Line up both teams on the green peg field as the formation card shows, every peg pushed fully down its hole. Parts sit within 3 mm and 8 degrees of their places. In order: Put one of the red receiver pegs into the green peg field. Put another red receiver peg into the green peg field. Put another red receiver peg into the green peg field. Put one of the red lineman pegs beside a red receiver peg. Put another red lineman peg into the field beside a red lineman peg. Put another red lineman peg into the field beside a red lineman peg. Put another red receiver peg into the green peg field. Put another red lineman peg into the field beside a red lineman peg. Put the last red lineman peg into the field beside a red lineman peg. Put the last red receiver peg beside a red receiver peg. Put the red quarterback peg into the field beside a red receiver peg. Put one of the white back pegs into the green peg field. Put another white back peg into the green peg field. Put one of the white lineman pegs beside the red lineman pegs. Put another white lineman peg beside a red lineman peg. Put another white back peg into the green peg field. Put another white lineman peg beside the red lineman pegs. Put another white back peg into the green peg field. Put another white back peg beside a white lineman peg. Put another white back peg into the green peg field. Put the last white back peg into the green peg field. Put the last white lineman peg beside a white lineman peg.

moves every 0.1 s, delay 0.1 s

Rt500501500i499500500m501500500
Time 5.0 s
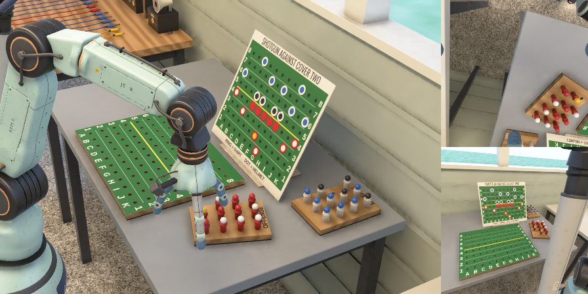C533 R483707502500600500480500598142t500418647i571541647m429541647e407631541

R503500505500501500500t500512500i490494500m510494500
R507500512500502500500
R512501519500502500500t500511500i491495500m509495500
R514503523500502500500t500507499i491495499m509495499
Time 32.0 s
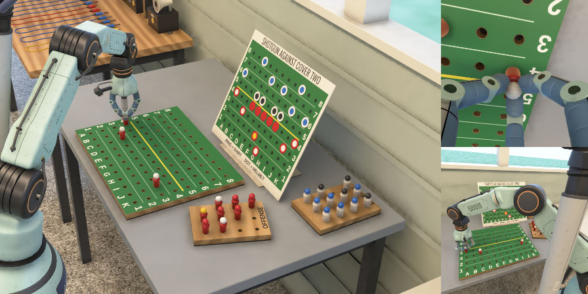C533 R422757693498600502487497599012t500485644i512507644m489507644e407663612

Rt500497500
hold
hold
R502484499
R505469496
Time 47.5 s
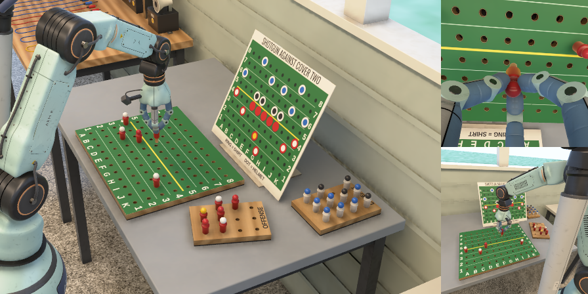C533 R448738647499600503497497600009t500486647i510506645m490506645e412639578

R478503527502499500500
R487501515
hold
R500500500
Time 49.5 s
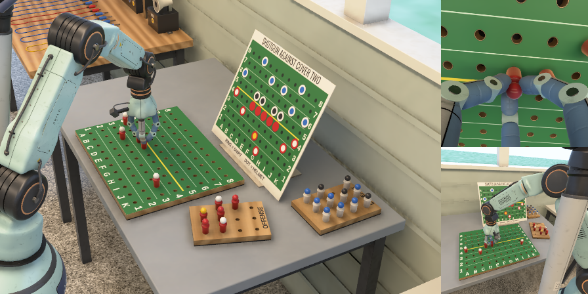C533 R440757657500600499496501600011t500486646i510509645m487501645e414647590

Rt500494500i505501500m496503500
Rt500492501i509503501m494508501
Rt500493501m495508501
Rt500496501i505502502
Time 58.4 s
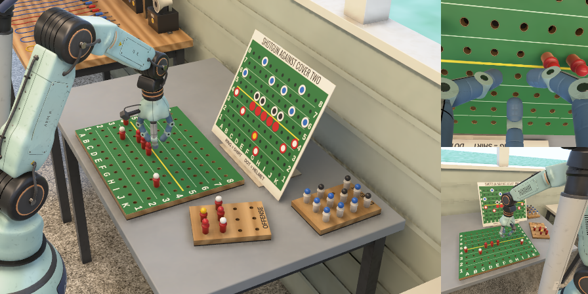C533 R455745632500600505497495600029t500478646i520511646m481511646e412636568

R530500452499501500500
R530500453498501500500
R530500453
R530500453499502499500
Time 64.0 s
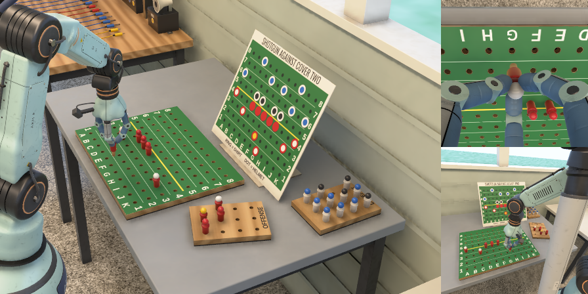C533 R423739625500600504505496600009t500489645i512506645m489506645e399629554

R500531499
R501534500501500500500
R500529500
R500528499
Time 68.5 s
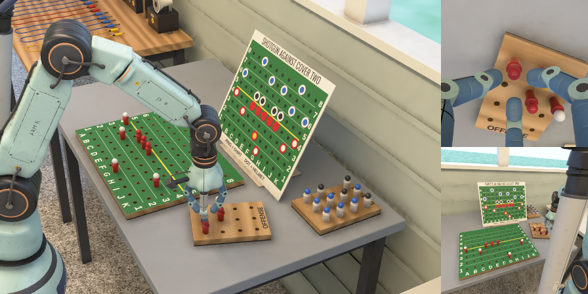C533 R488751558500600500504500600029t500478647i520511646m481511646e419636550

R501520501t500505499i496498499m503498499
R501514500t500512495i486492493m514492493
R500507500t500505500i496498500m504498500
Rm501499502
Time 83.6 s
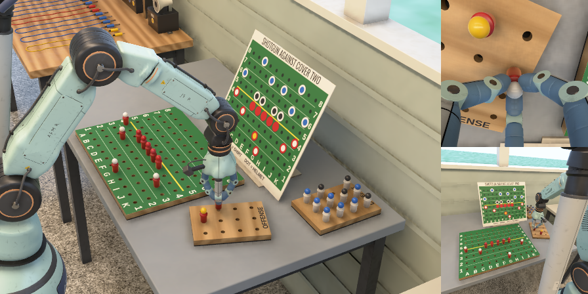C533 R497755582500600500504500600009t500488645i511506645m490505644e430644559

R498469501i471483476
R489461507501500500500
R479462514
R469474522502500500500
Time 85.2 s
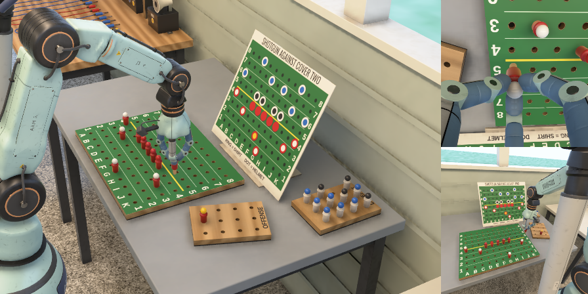C533 R467741603500600505504495600009t500488645i511506645m490505644e409632556

R500534501
R500528500
R500528499
R500528500i471482476
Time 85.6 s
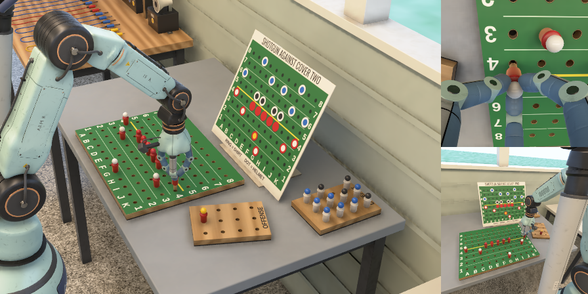C533 R467756603500600504504496600008t500488645i511506645m490505644e416636561

R500519500
R500510500i470483476m529484476
hold
hold
R500505499t500512494i483491490m516491490
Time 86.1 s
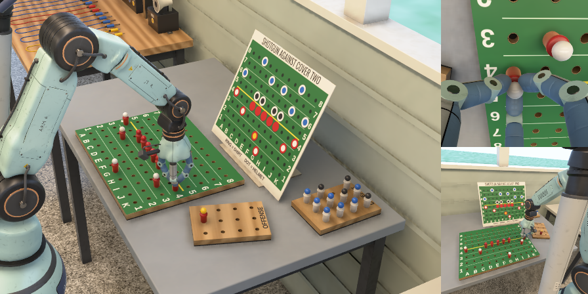C533 R467757603500600505504495600008t500488644i511506644m490506644e417636562

R500501499t500499500i499500500m501500500
R500500500t500498500i502501500m498501500
Rt500496500i503502500m497502500
Rt500494500i505503500m494503500
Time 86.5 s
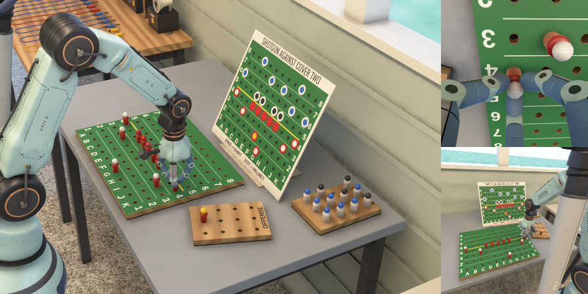C533 R467757603500600504504496600014t500485645i514508645m488507645e417636562

Rt500492501i506504501m493504501
Ri505503501
R500497500t500497501m496502501
R501485499t500499501i501501501m498501501
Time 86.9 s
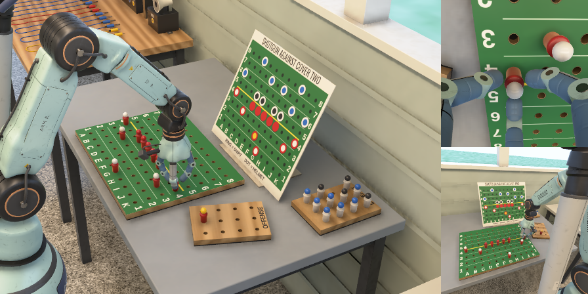C533 R467757603500600504504496600028t500478646i519511646m481510646e416636562

R503472496m499501501
R510472482499500500500
R519480467
R525490459499500500500
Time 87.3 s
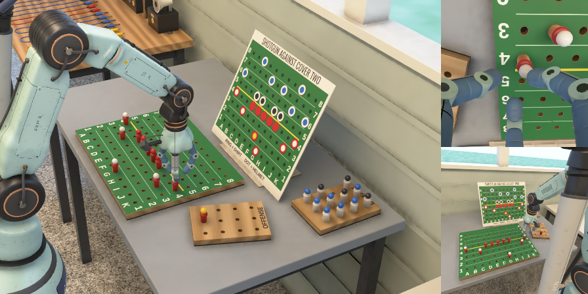C533 R472746596500600504504496600029t500477646i519512647m480511647e412633556

R526497456498500500500
R525502457
R525505457498500500500
R522507463
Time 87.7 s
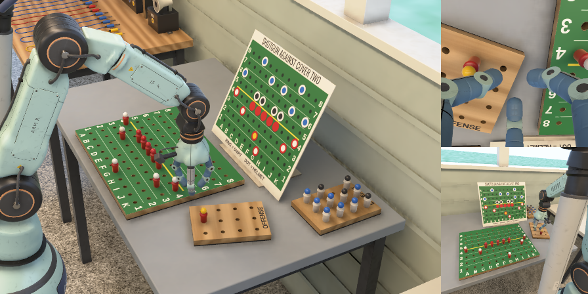C533 R483746577499600502504498600029t500477646i519512647m480511647e415634553

R517507472498500499500
R508505485
hold
R500500500
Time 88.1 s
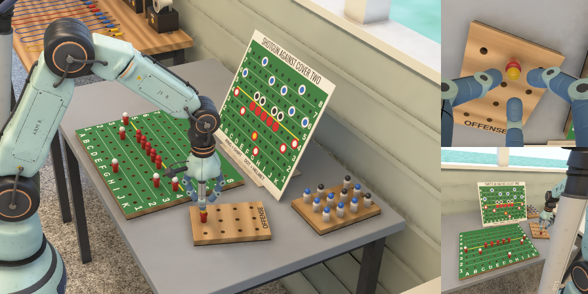C533 R487748569500600500504500600029t500477646i519512647m480511647e418636552

hold
R500502500
R501510500
R501518501t500506500i495497500m505497500
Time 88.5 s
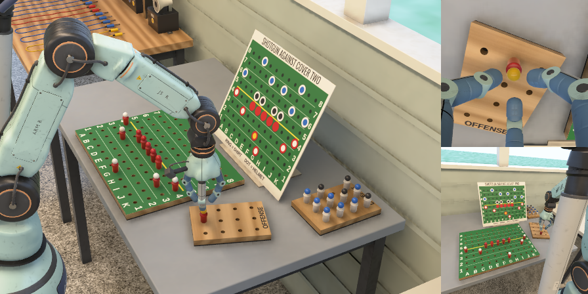C533 R487751569500600500504500600029t500477646i519512647m480511647e419636553

R501519501t500505500i497498499m504498499
R500514500t500511495i486491493m515492493
R499507500t500505500i496497500m504497500
R500502500m502499501
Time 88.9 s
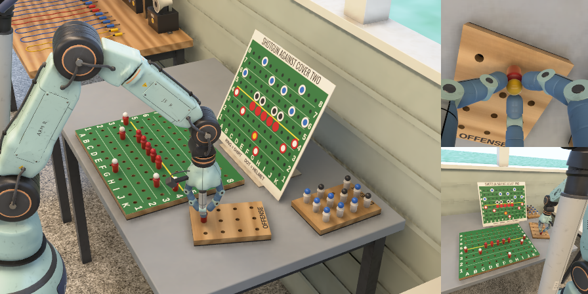C533 R487756569500600500504500600014t500485646i513507645m487507645e423638553

Rt500505499i494497498m505497498
Rt500515491i480489486m520489486
R500497500t500523483i470483474m530483474
R500484500i472484476m528484476
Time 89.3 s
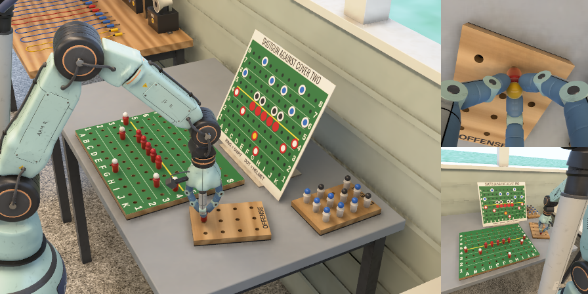C533 R487756569500600500504500600009t500487645i511507644m489507644e422638553

R499470502t500522486i474484478m526484479
R492462509i475484479
R484462518t500521486
R476474528
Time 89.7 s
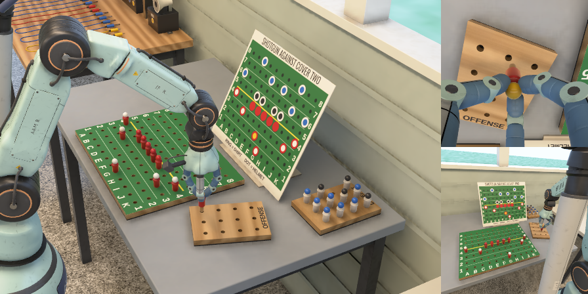C533 R484741573501600500504500600009t500487644i510507644m490507643e413633552

R469486535501500501500
R466495538
R465498539
R465500539502500500500
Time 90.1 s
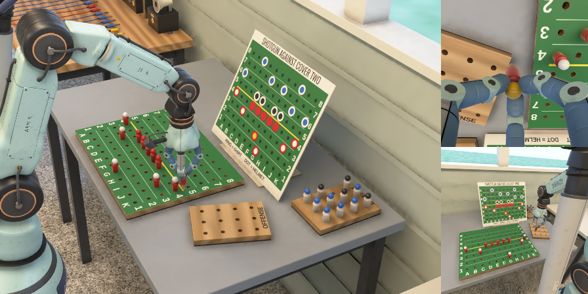C533 R470737589500600501504499600009t500486644i510507643m490507643e405630552

R465501540
R466501539
R466500539501500501500
R466500539i476483479m524484480
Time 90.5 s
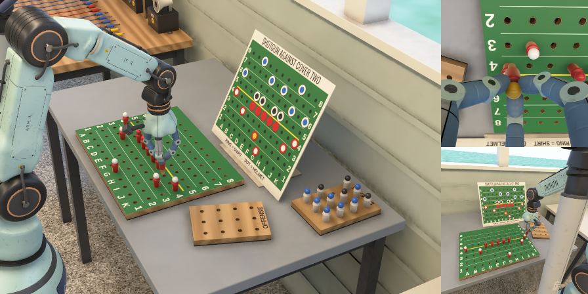C533 R455738606501600502504498600009t500487644i510507643m490506643e402630553

R465500540502500501500
R465501540
R466501539
R466502539
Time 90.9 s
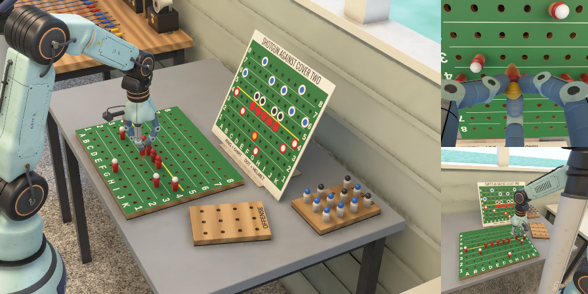C533 R439738625501600503504497600009t500486644i510507643m490506643e402630557

R466503539502500501500
R470504534
R477503526i477482479
R488502514
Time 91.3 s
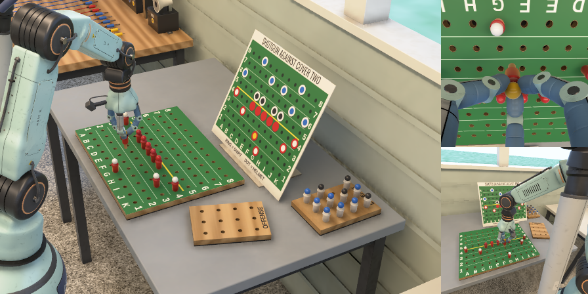C533 R427739638500600504504496600009t500486644i510506643m490506643e403632564

hold
R500500500
R500500500501500500500
Rt500523486i476484480m523483480
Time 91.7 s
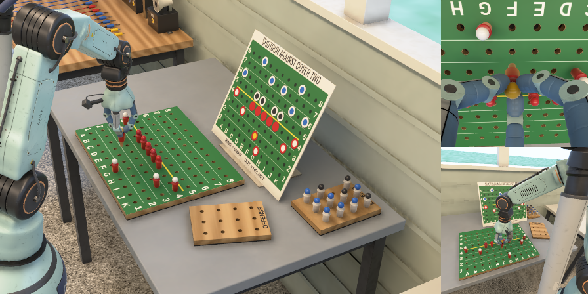C533 R427739639500600505505495600009t500486644i511505643m490506643e403632565

hold
hold
R501504502499500500500
R501509503497500499500
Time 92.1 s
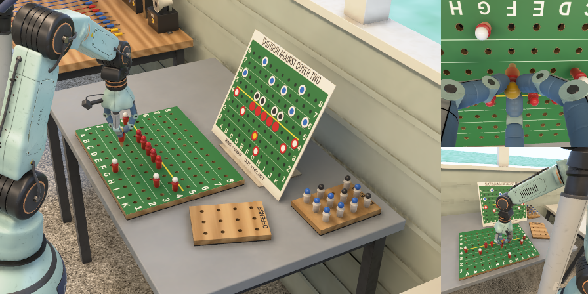C533 R427740639500600505505495600009t500486644i511504643m490506643e403632566

R501518502
R500525501i476485481
R500528500
R500527500
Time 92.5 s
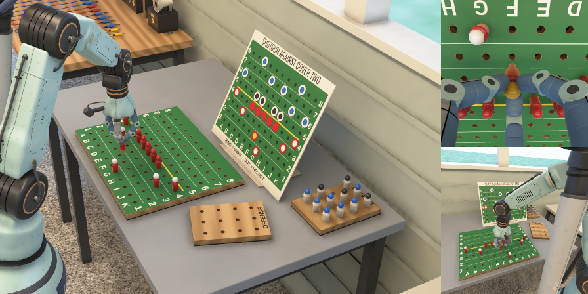C533 R427751639501600503504497600009t500486644i511505643m490506643e406635572

R500528500
R500528500
R500519499
Ri474486480m526486480
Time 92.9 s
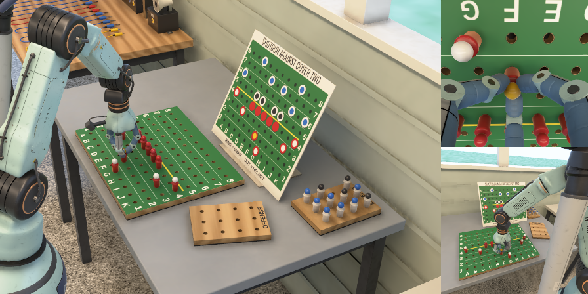C533 R427757639501600503505497600009t500486644i511505643m490505643e408637576

hold
hold
R500505500t500512494i486492491m514491491
R500501500t500499500i500499500m500499500
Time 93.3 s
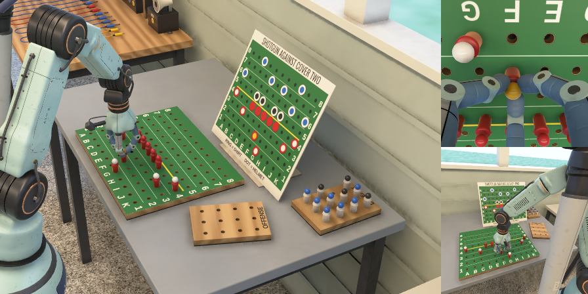C533 R427757639501600503505497600009t500486644i511506643m490507643e408637576

R500500500t500498500i502501500m498500500
Rt500497500i502501500m497500500
hold
hold
R501485500
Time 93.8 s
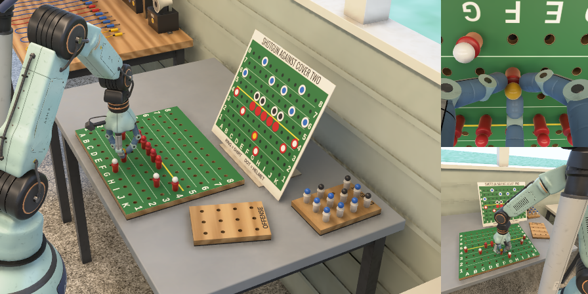C533 R427757639501600503504497600015t500483644i513507643m487507643e407637576

R501470500
R500464500i501500500m499501500
R499467500t500498501i503502501m496502501
R500480500t500496502i505503503m495503503
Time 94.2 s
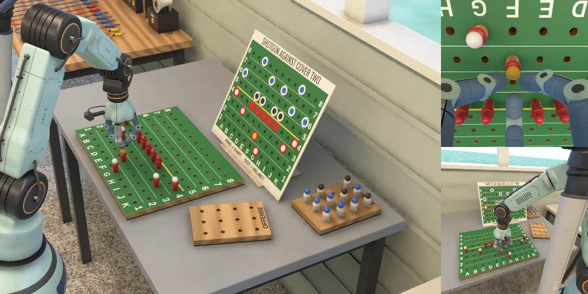C533 R427745639501600503505497600016t500482644i513507643m487507643e404633569

R500493500t500496502i505504503m495503503
Rt500497501i504503502
Rm498502501
B501500501
